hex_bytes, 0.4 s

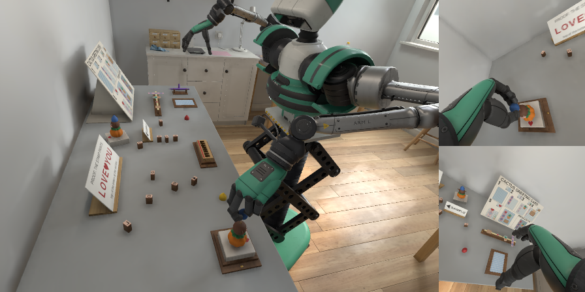R -76 245 1181, -1 100 0, -100 -1 -1, 96, tips 15 -12 123, 21 106 124, 4 106 125, -13 107 122, -28 104 102. L 97 414 387, -1 100 0, 80 1 60, 14, tips 15 -31 125, 23 -59 125, 7 -62 125, -10 -43 56, -22 -42 51. Base. Camera 550, 6 54 84, 99 -10 0

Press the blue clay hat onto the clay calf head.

8008008008008008000008008008008008008008008008008008008008008008007FA80287F800800800FF8800800800800800800800800800800800800800800800800800800
